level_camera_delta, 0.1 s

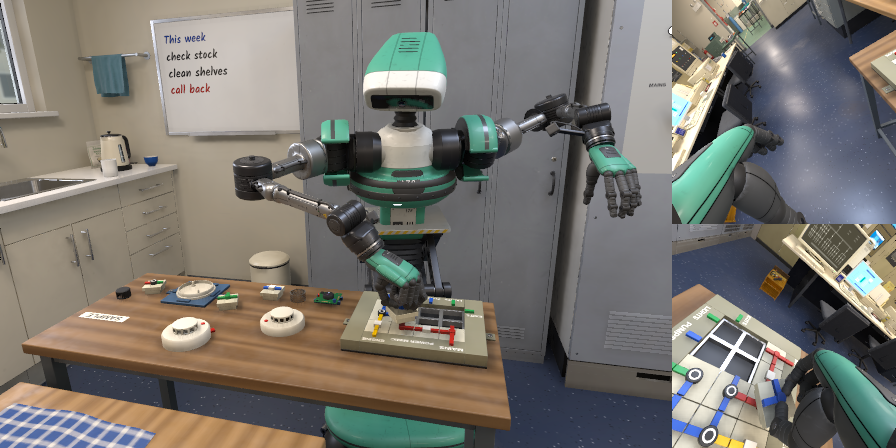R 120 414 789, 3 100 -1, 92 -3 -39, 2, tips 18 33 107, 19 55 108, 7 45 63, -10 43 57, -22 41 52. L 597 252 960, 1 100 0, 1 0 100, 96, tips 15 12 123, 21 -106 124, 4 -106 125, -13 -107 122, -28 -104 102. Base. Camera 1287, -1 28 96, 100 3 0

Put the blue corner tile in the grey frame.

R523500513500465499498t500502498i501493496m500500500r500500500l500500500 B500500500
